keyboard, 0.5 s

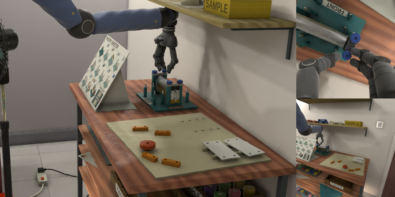R 104 560 2270, -3 100 3, -65 -5 76, 24, tips 0 -24 176, 15 22 178, -15 22 177. Base. Camera 1464, 1 30 95, 100 -4 0

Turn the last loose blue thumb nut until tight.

> x24 thumb 0 12 -4 index 0 -10 -3 middle 0 -9 -2
